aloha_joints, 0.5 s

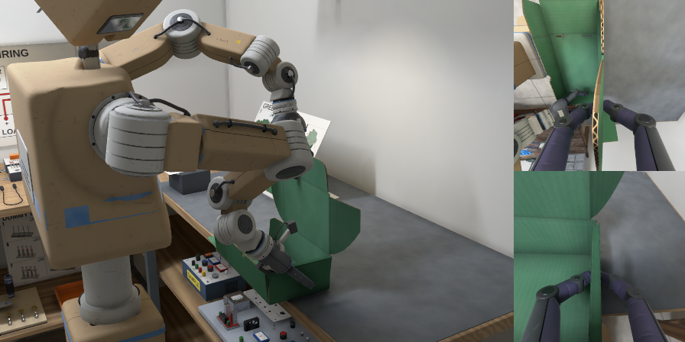R joints 80 -7 -130 98 -80 -57 -56, 416 -122 32, 71 -8 -70, -6 -100 5, 3, tips 0 -17 143, 0 2 144. L joints 116 -1 -126 68 -43 41 -8, 476 33 235, 1 -30 -96, 100 0 1, 0, tips 0 11 144, 0 -2 144. Torso joints 580. Base. Camera -185 -1086 659, 42 85 -30, 89 -45 -2
[2.025, -0.016, -2.204, 1.181, -0.759, 0.717, -0.136, 0.00, 0.000, 0.011, 0.144, 0.000, -0.002, 0.144, 1.390, -0.127, -2.265, 1.714, -1.395, -0.987, -0.985, 0.02, 0.000, -0.017, 0.143, 0.000, 0.002, 0.144, 0.580, 0.000, 0.000, 0.000]

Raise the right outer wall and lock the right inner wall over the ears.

[2.011, -0.041, -2.232, 1.122, -0.752, 0.763, -0.169, 0.00, 0.000, -0.012, 0.132, 0.000, 0.032, 0.118, 1.369, -0.127, -2.286, 1.666, -1.318, -0.990, -1.056, 0.00, 0.000, 0.004, 0.133, 0.000, -0.032, 0.119, 0.579, 0.000, 0.000, 0.000]
